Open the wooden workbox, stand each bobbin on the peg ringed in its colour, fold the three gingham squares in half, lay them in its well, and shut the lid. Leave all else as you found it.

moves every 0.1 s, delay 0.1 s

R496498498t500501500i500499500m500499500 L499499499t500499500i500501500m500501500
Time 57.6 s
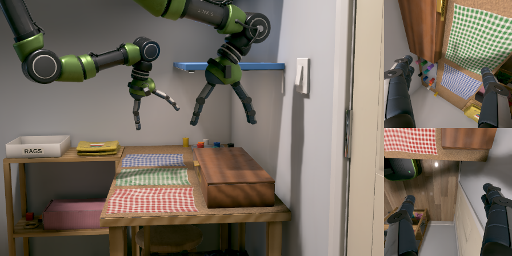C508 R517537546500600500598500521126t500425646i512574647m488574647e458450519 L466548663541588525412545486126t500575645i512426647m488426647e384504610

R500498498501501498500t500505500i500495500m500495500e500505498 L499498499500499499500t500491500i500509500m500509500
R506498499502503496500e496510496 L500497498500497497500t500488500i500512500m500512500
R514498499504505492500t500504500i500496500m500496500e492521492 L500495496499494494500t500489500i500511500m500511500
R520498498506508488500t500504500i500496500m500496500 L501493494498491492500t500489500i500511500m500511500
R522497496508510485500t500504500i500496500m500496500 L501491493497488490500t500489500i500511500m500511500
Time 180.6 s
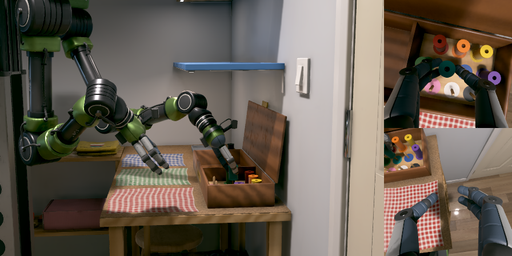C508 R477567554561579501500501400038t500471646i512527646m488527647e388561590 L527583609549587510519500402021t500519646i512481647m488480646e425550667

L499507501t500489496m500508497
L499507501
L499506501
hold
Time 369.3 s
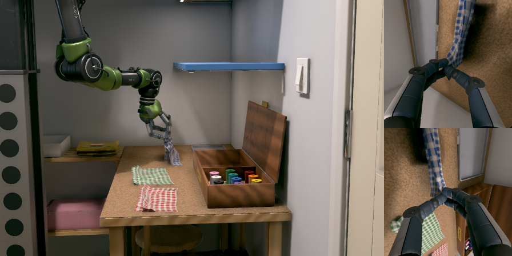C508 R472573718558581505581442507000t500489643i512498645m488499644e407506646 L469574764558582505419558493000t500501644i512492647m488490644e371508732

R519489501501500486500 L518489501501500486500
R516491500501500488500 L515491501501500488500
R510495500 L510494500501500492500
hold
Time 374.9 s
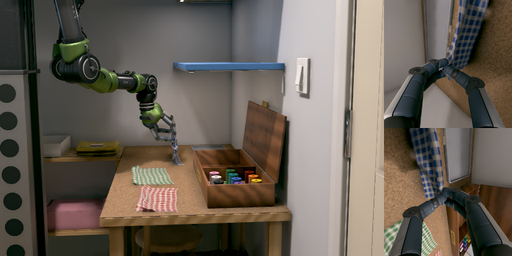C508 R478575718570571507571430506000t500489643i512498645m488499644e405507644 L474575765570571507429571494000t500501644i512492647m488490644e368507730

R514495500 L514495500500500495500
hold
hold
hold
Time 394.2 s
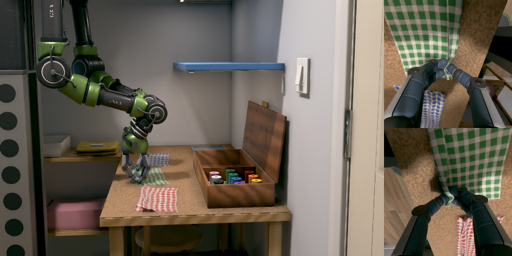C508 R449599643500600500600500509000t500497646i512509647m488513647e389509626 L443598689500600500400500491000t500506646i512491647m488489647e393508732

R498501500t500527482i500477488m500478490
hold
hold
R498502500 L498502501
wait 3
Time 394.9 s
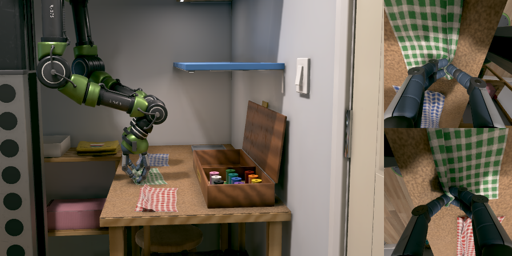C508 R449599643500600500600500509000t500499645i512509647m488511646e389509626 L443599689500600500400500491000t500505646i512492647m488490646e393508732

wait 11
R498497500500500499500 L499497500500500499500
R498492500500500497500 L499492500500500497500
R498485501500500494500t500525484 L500485499501500494500
R500479501500500492500 L501479499501500491500
R501476501501500490500 L503477498501500489500
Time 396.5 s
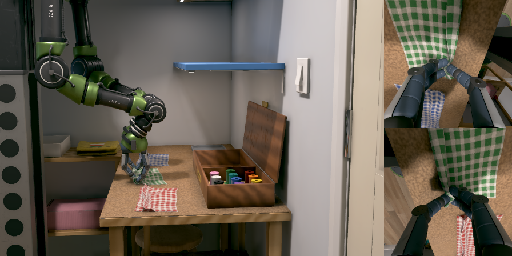C508 R449596643504600500600496509000t500499645i512509647m488510646e385508625 L443596689504600500400504491000t500505646i512492647m488490646e389509734

R503476500501500489500 L505477498501500488500
R506477499501500487500 L509477498501500488500
R510478499501500486500 L512478498501500487500
R513479498501500486500 L515479497501500487500
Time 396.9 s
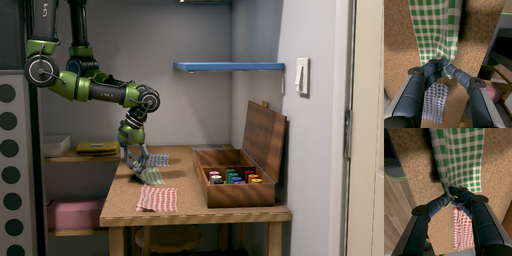C508 R450590643514599501599486509000t500499645i512508647m488510646e380508623 L445590689514599501401515491000t500505646i512492647m488491646e385509736

R516479497501500486500 L517480497501500486500
R518480497501500486500 L519481497501500486500
R520482497501500486500 L521482498501500486500
R521483497501500486500 L521483498501500486500
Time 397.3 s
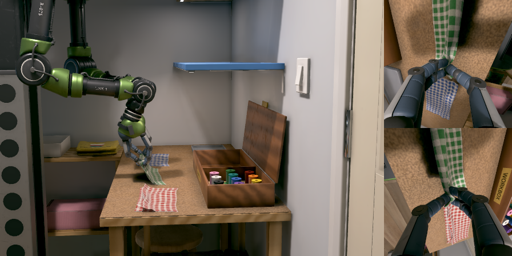C508 R455583642528596502596472509000t500499645i512508647m488510646e374507622 L450584688528596502404528491000t500505645i512492647m488491646e383509738

R522485497501500486500 L522484498501500486500
R522486497501500486500 L522486499502500486500
R521488498501500486500 L522488499502500486500
R521489498501500486500 L522489499501500486500
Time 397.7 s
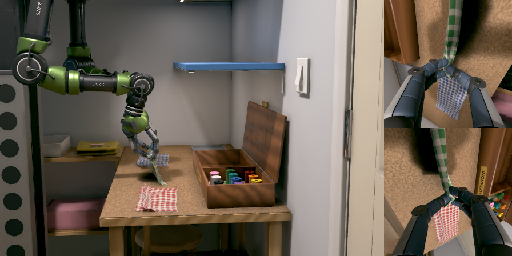C508 R463578641543590504590457508000t500499645i512508647m488510646e371506622 L458578687543590504410544492000t500505645i512492647m488491646e382509739

R521490499501500486500 L522489499501500486500
R521490499501500487500 L522490499501500487500
R522490499501500487500 L523491500501500487500
R523491500501500487500 L524492500501500487500
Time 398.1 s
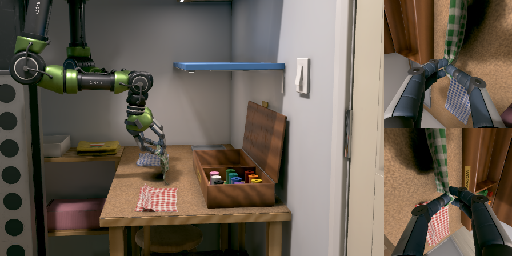C508 R469575641554584505583445508000t500499645i512508647m488510646e370506622 L465575687554584505417555493000t500504645i512492647m488491646e382509739

R524492500501500487500 L525493500501500486500
R525494500501500487500i500478489 L525493500501500486500
R524495500501500487500 L525494501501500487500
R521496500501500488500 L522495501501500489500
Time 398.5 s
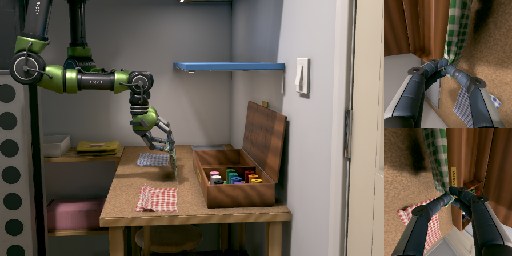C508 R478572641566575506574433507000t500499645i512508647m488510646e371506622 L474572687567574506426567493000t500504645i512492647m488491646e383509738

R517497500501500491500 L517497501501500491500
R511498500501500494500 L511498501
hold
hold
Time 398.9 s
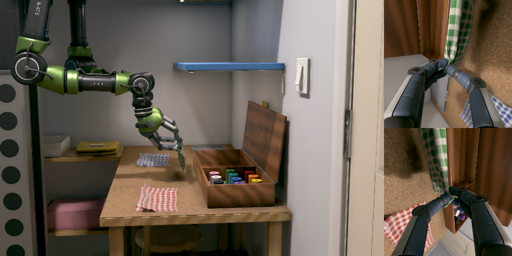C508 R484571641573568506568427506000t500499645i512508647m488510646e371506623 L480571687573568506433574494000t500504645i512492647m488491646e384509738

L500499500500500499500
hold
hold
hold
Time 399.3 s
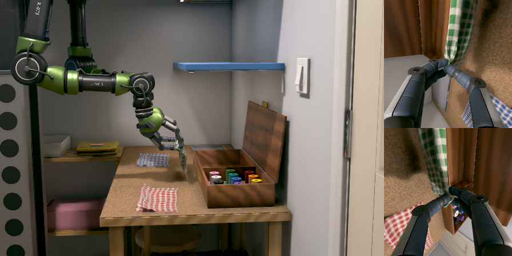C508 R484571641574567507567426506000t500499645i512508647m488510646e371506623 L480571687574567506433574494000t500504645i512492647m488491646e384509738

hold
hold
hold
hold
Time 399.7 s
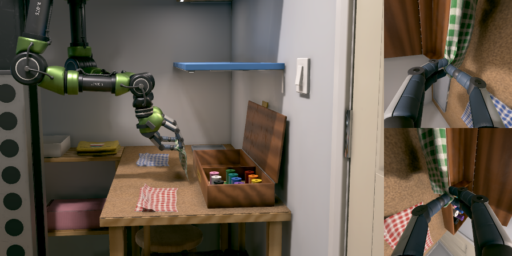C508 R484571641573568507567426506000t500499645i512508647m488510646e371506623 L480571687574567506433574494000t500504645i512492647m488491646e384509738

Re499504499 Le499504501
Re499508499 Le499508501
R499498500e498513499 Le499513501
Re498516499 Le498517501
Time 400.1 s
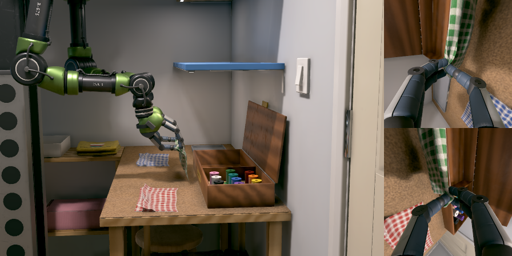C508 R484571641573568507567426506000t500499645i512508647m488510646e371508623 L480571687574567506433574494000t500504645i512492647m488491646e383511738

Re498520499 L499498500e498520501
Re498523499 Le499523501
Re498525499 Le499526501
Re499527499 Le499528500
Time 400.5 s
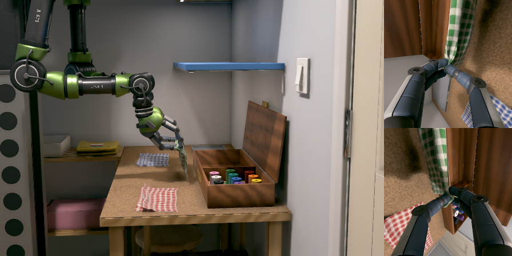C508 R484571641573568507567426506000t500499645i512508647m488510646e370514623 L480571687574567506433574494000t500504645i512492647m488491646e383517738

Re499529499 Le500529500
Re500530499 Le501530500
Re501530500 Le501530499
Re502530500 Le502530498
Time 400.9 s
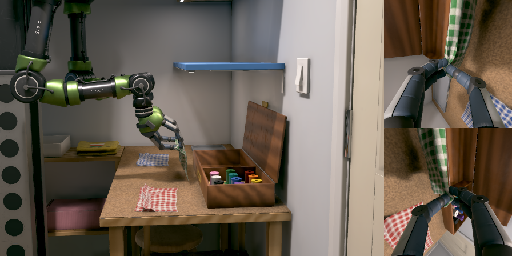C508 R484571641573568507567426506000t500499645i512508647m488510646e370521623 L480571687574567506433574494000t500504645i512492647m488491646e383524738

Re502529500 Le502528498
R499500501e503527500 Le503527498
Re503525500 L499500500e503524498
Re503522500 Le503521498
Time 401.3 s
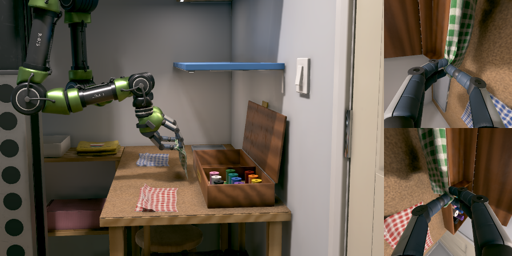C508 R484571641573568507567426506000t500499645i512508647m488510646e371532623 L480571687574567506433574494000t500504645i512492647m488491646e384535738

R500500500e503518500 Le503517498
Re503514500 Le502513498
L499500501
R499500500
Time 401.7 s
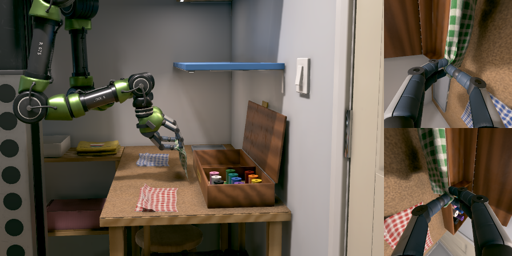C508 R484571641573568507567426506000t500499645i512508647m488510646e371536623 L480571687574567507433574494000t500504645i512492647m488491646e385539737

hold
hold
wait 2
R503500501500500499500 L504500500
R508500501 L509500501500500499500
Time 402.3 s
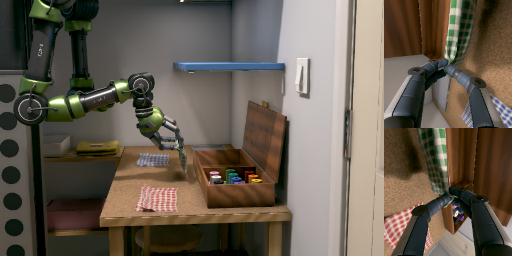C508 R484571641574567507567426506000t500499645i512508647m488510646e372537623 L480571687574567507433574494000t500504645i512492647m488491646e385540737

R515500501500500497500 L516500501500500498500
R521500502500500496500 L521500502500500497500
R525499502500500496500 L525500502500500496500
R527500503500500496500 L527500503500500496500
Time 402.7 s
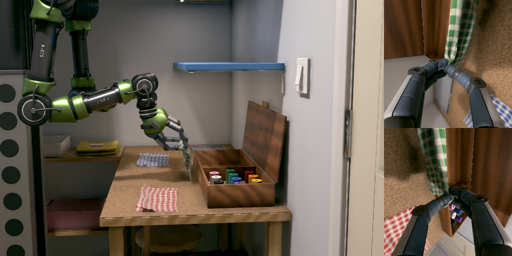C508 R489571641575565507565424506000t500499645i512508647m488510646e374537623 L485571688575566506435575494000t500504645i512492647m488491646e387540736

R527499502500500496500 L527500503501500496500
R527500502500500496500 L527501503501500496500
R527500502 L527501503
R526502502 L526503502500500498500
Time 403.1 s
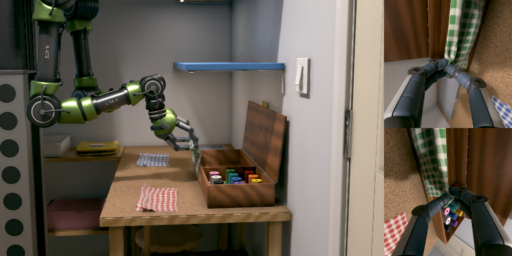C508 R499572642578562507562422506000t500499645i512508647m488510646e382539625 L495572688578562507438578495000t500504645i512492647m488491646e392539732

R527503503 L526504502
R526506503 L526506503
R526507502500500501500 L526507503500500501500
R526508502500500502500 L526508503500500502500
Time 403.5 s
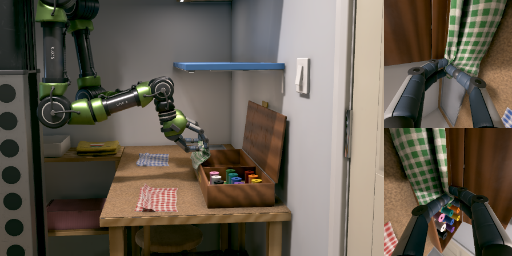C508 R506573643578562507562421506000t500499645i512508647m488510646e388539626 L502573689578562507438579495000t500504645i512492647m488491646e396539730

R526509502500500504500 L526508502499500504500
R524510502500500504500 L525510502499500504500
R521509502499500504500 L521509502499500504500
R516508502499500504500 L516508502500500504500
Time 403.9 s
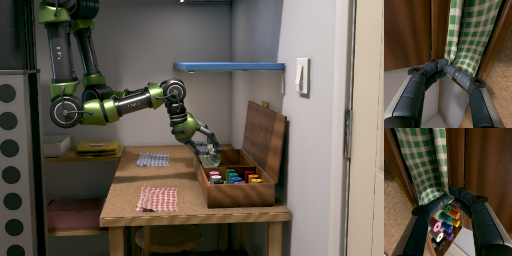C508 R514576644576565507564424506000t500499645i512508647m488510646e398540628 L510576690576565507436576494000t500504645i512492647m488491646e403537727

R510504501 L509505502
R504502501
hold
hold
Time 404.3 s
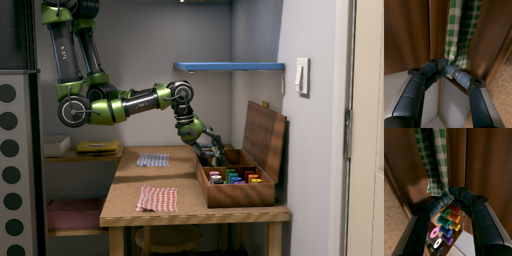C508 R518578644574567506567426506000t500499645i512508647m488510646e403539629 L514578690574567507433574494000t500504645i512492647m488491646e407536726

hold
hold
hold
hold
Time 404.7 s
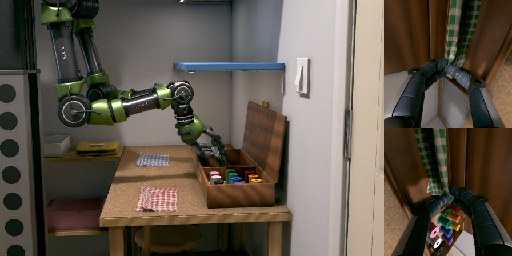C508 R518578644574567506567426506000t500499645i512508647m488510646e403539629 L514578690574567507433574494000t500504645i512492647m488491646e407536726

R499499501
hold
hold
hold
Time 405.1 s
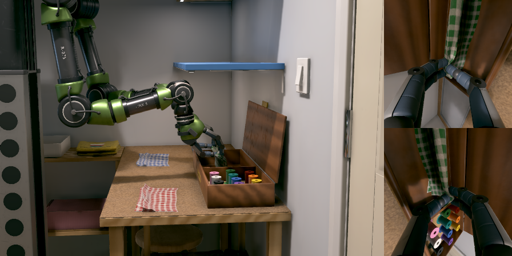C508 R518578644574567506567426506000t500499645i512508647m488510646e403539629 L514578690574567507433574494000t500504645i512492647m488491646e407536726

hold
R496497500501500499500 L497496500500500499500
R493494500501500498500 L493493500500500498500
R487491499501500497500 L488490500500500497500
R483490499501500497500 L482490499500500497500
R479492499 L479492499
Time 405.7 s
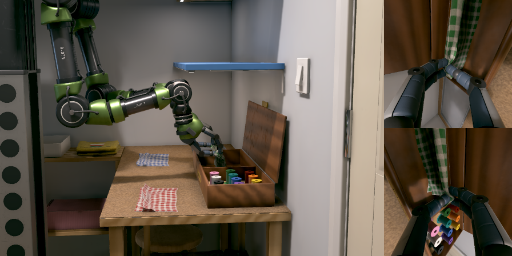C508 R516576644575566507565425506000t500499645i512508647m488510646e400539628 L512576690575566507435575494000t500504645i512492647m488491646e404537727

R478495499500500500500 L477495499
R477497499 L476498499500500501500
R477498498500500502500 L476499498500500502500
R478499498 L478499498
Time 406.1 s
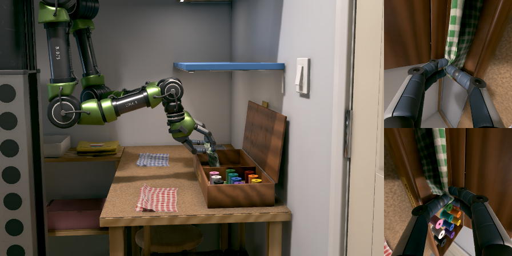C508 R509575643575565507565424505000t500499645i512508647m488510646e394540627 L505575689576565507435576494000t500504645i512492647m488491646e399538729

R482499499500500502500 L482499499499500502500
R488499499 L488499500
hold
R497500500
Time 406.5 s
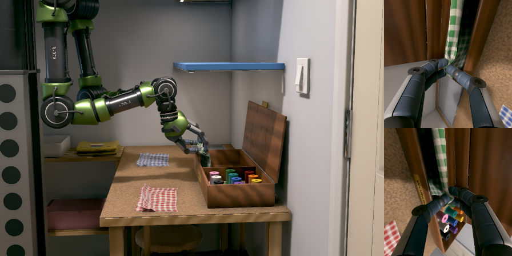C508 R504575643574567507566425505000t500499645i512508647m488510646e391540627 L500575689574567506434575494000t500504645i512492647m488491646e397539730

hold
hold
hold
hold
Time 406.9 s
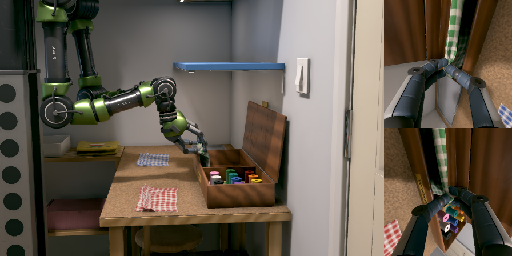C508 R504575643574567507567426505000t500499645i512508647m488510646e390540626 L500575689574567506433574494000t500504645i512492647m488491646e397539730

hold
R501502500499500502500 L500502500500500502500
R503505500499500505500 L502505500500500505500
R507507500499500507500 L507508501500500507500
R511509501499500507500 L511509501500500508500
R514508501499500507500 L515509502500500507500
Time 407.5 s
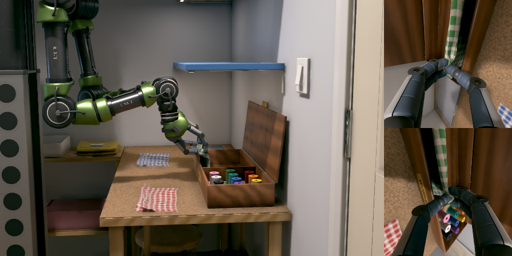C508 R505576643571570506570429506000t500499645i512508647m488510646e395540627 L501576689571570506430571494000t500504645i512492647m488491646e400538728

R517507502499500506500 L517507502500500506500
R518506501500500505500 L518507502500500505500
R519506502500500504500 L518506502500500504500
R518506502500500504500 L519506502500500504500
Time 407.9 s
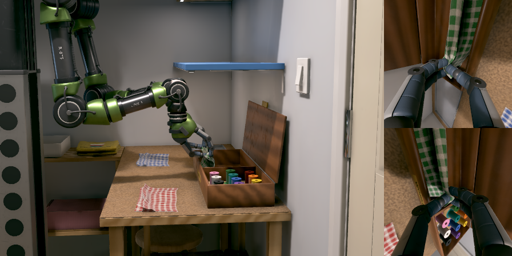C508 R510579643567574506574433507000t500499645i512508647m488510646e401539628 L505579689566574506426567494000t500504645i512492647m488491646e405537726

R519506502499500504500 L518506502500500504500
R518506502499500504500 L519506502499500504500
R519507501499500505500 L518507503499500505500
R518508502500500505500 L518508502499500505500
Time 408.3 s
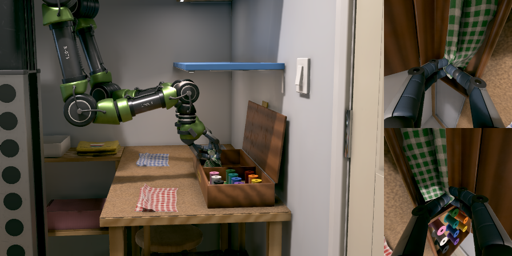C508 R515581644563577505577437507000t500499645i512508647m488510646e409538629 L511581690563577506423563494000t500504645i512492647m488491646e412535724

R517509501500500505500 L517509502500500505500
R516510502500500506500 L516510502500500506500
R515511501499500507500 L515511502499500507500
R514512501499500508500 L514512502499500508500
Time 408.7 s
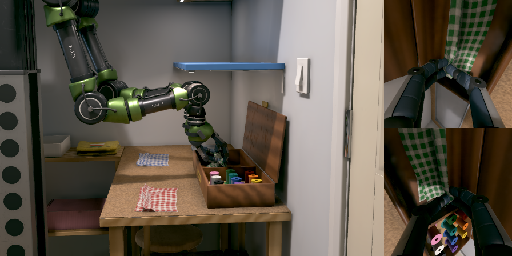C508 R522585644558581505581442507000t500499645i512508647m488510646e419536631 L518585690558581505419558493000t500504645i512492647m488491646e421531722

R513514501499500509500 L513514502499500509500
R512515501499500508500 L512515502499500508500
R511515501500500507500 L510515501499500507500
R508513501500500505500 L508514501500500505500
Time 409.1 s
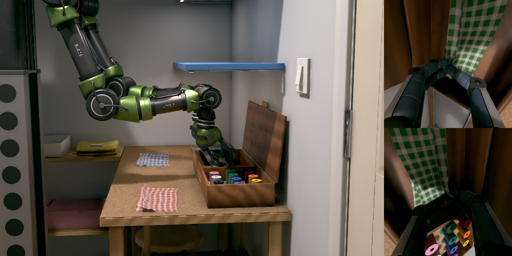C508 R525589644551586504585449508000t500499645i512508647m488510646e426534632 L521589691551586504415551493000t500504645i512492647m488491646e427528721

R506511501500500504500 L505511501500500504500
L503507501
hold
hold
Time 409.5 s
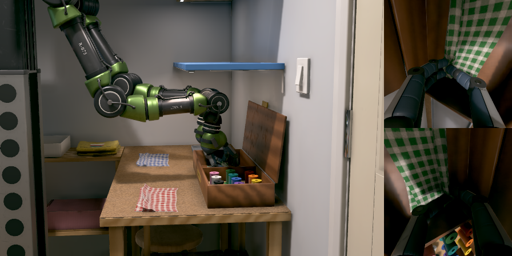C508 R528593645547588504588453508000t500499645i512508647m488510646e432532632 L524593691547588504412547493000t500504645i512492647m488491646e432525720

hold
hold
R499501500t500524484m500481491 L499501501t500475484i500522489
R500503500500501499500t500515490i500485493m500486494 L500503501500499500500t500483489i500515492m500513494
R500504500t500498497i500497497m500497498 L500503501t500499496i500502497m500502498
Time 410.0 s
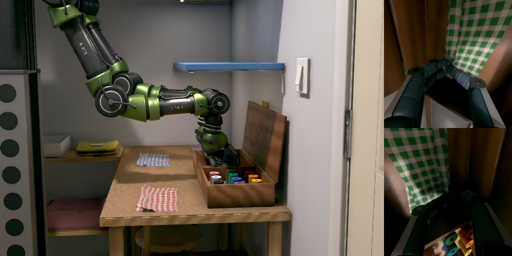C508 R528593645547588504588453508000t500499645i512508647m488510646e432532632 L524593691547588504412547493000t500504645i512492647m488491646e433524720

R501503500t500486500i500507499m500505500 L501503501t500511500i500493500m500494501
R502502501500500501500t500484501i500509500m500506500 L502502501t500513501i500491500m500492501
R503500501500500502500t500485502i500509501m500507501 L503500501499500501500t500513502i500491501m500492502
R504499501t500494501i500504501m500503501 L505499500t500505501i500496501m500496501
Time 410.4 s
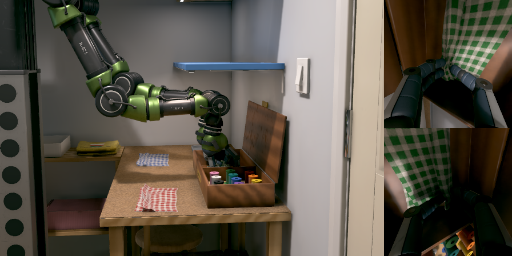C508 R529595645547588504588453507011t500486645i512514646m488514646e432532632 L525595691546588505412547492012t500515645i512486646m488486646e433524719

R506498501 L506498500i500499500m500499500
R508498501499500501500t500501500 L507498501500500502500t500499500
R509498501499500502500t500501500 L508498502500500502500t500499500
R510498501 L510498502
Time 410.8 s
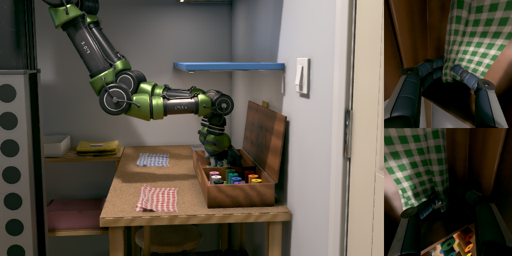C508 R531595645545589503589455507017t500482645i512517647m488516647e435530633 L527594691545589504411545492017t500518646i512484646m488484647e436522719

R511498501 L511499502
R512499501 L512499501
R512499501 L512499501
R511499502 L511499501
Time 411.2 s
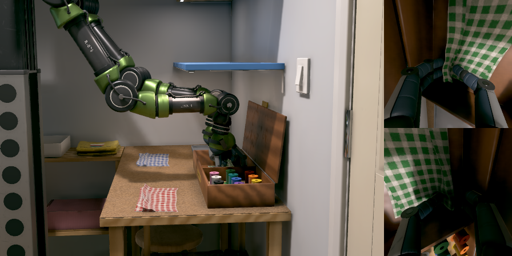C508 R535594645544590503589456508017t500483645i512517647m488516647e441527633 L531594692544590504411544492016t500517646i512484646m488484646e442518718

R509499501 L510498502
R507497501 L507497501
R505496501 L505495501
R502491501500500498500 L501492500500500498500
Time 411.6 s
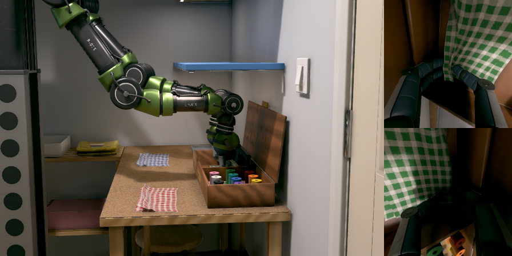C508 R538594645544590503589456508017t500483645i512517647m488516647e443526634 L534594692544590504411544492016t500517646i512484646m488484646e444515718

R499487501501500496500 L498488501500500496500
R496483500501500491500 L495484500501500492500
R493480500501500488500 L492480500501500488500
R489479499501500484500 L489478499502500484500
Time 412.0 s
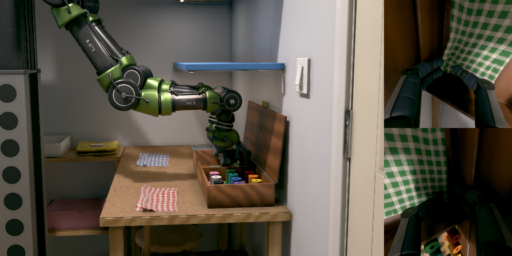C508 R538590645550587504586450507017t500483645i512517647m488516647e439528633 L534590692550587504414550492016t500517646i512484646m488484646e440520718

R485477500501500482500 L486477500502500482500
R482479499501500482500 L483478499501500482500
R481480499501500483500 L481480499501500483500
R485486499501500488500 L485486500501500488500
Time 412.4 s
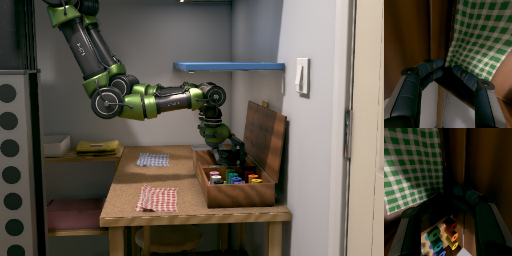C508 R534584645563577505577437506017t500483645i512516647m488516647e429533632 L530584692563578506423563493016t500517646i512484646m488484646e429527720

R491492500
hold
hold
hold
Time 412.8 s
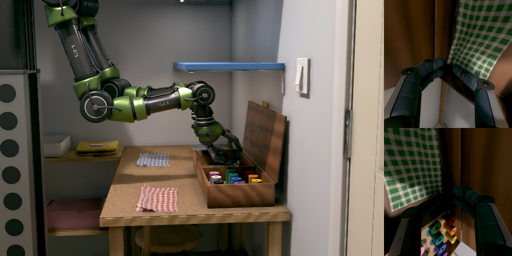C508 R532581645569572505572431506017t500483645i512516647m488516647e420536631 L528581691569572506428569494016t500517646i512484646m488484646e422531722

hold
hold
hold
L498499500
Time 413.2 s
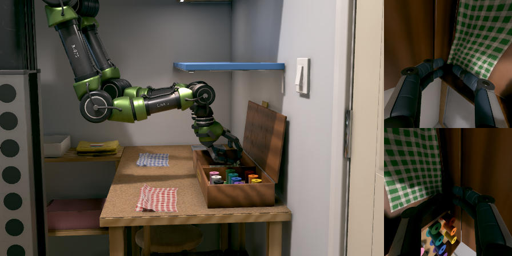C508 R532581645569572505572431506017t500483645i512516647m488516647e420536631 L527581691569572506428569494016t500517646i512484646m488484646e421531722

R499498501
hold
hold
R498499500
hold
